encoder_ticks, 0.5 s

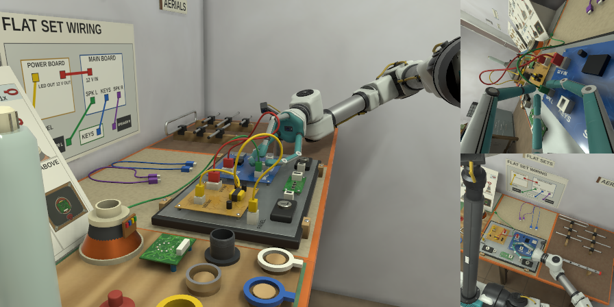R joints 69 81 -77 128 -22 29 -97, 498 -52 809, 16 95 -26, -8 -24 -97, 20, tips 0 -10 199, 23 13 199, -12 7 199. Torso joints 117. Base. Camera 315 671 1042, 32 -90 -29, -94 -34 1
2830,2966,1172,3503,1794,2380,944,20,0,-10,199,23,13,199,-12,7,199,117,0,0,2048

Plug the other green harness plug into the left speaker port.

2972,2954,1249,3397,1618,2546,1031,21,0,-10,199,23,13,199,-11,7,200,117,0,0,2048
